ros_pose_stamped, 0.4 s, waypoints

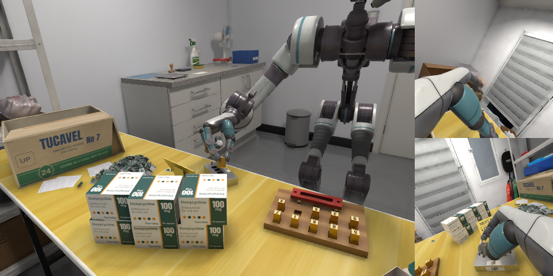R 807 -259 79, 63 52 -58, 71 -68 17, 0, tips 21 44 153, 24 73 155, 9 55 79. L 702 122 468, 76 -48 -44, -59 -79 -15, 119, tips 21 14 152, 30 -130 154, 6 -130 154. Camera 1383 66 396, -78 -50 -37, -52 85 -5
right_pose: {position: {x: 0.8070, y: -0.2586, z: 0.0789}, orientation: {x: -0.800, y: -0.386, z: -0.446, w: 0.108}}
right_gripper: {position: 0.0001}
right_thumb: {thumb_x: 0.0209, thumb_y: 0.0437, thumb_z: 0.1530}
right_index: {index_x: 0.0239, index_y: 0.0732, index_z: 0.1550}
right_middle: {middle_x: 0.0087, middle_y: 0.0553, middle_z: 0.0792}
left_pose: {position: {x: 0.7017, y: 0.1216, z: 0.4676}, orientation: {x: 0.792, y: -0.307, z: 0.518, w: 0.103}}
left_gripper: {position: 0.1190}
left_thumb: {thumb_x: 0.0214, thumb_y: 0.0136, thumb_z: 0.1519}
left_index: {index_x: 0.0299, index_y: -0.1297, index_z: 0.1536}
left_middle: {middle_x: 0.0058, middle_y: -0.1302, middle_z: 0.1545}

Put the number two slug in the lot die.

right_pose: {position: {x: 0.8085, y: -0.2569, z: 0.0608}, orientation: {x: -0.798, y: -0.390, z: -0.446, w: 0.110}}
right_gripper: {position: 0.0000}
right_thumb: {thumb_x: 0.0215, thumb_y: 0.0520, thumb_z: 0.1510}
right_index: {index_x: 0.0250, index_y: 0.0649, index_z: 0.1526}
right_middle: {middle_x: 0.0086, middle_y: 0.0554, middle_z: 0.0791}
left_pose: {position: {x: 0.7016, y: 0.1216, z: 0.4674}, orientation: {x: 0.792, y: -0.307, z: 0.518, w: 0.104}}
